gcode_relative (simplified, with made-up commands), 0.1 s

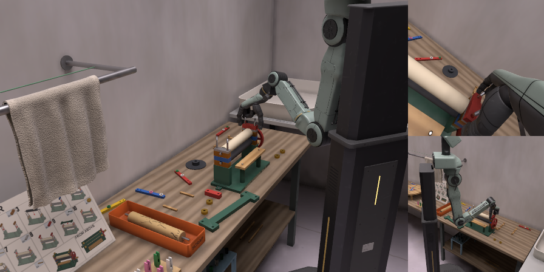R 523 139 201, 0 0 -100, 76 65 0, 60, tips 19 3 149, 19 109 150, 8 54 81, -13 49 72. Base. Camera -1041 852 866, 88 -27 -39, -31 -95 -3

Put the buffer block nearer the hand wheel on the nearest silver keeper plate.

G91 G1 X-0.1 Y0.0 Z11.0 A0.0 B0.0 C0.0 S63.6
M100 (middle) 0.0 1.1 1.9
M100 (ring) 0.0 -1.0 2.8
